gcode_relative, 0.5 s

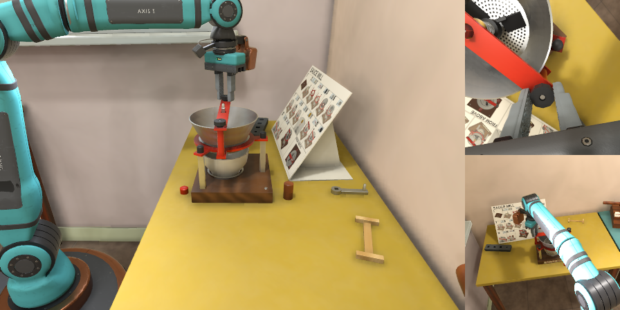R 534 -383 220, 0 0 -100, 5 100 0, 28. Base. Camera -187 -900 455, 74 51 -43, 56 -83 -2

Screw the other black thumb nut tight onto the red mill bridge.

G91 G1 X0.8 Y-0.7 Z-0.2 A0.0 B0.1 C-60.3 S25.3
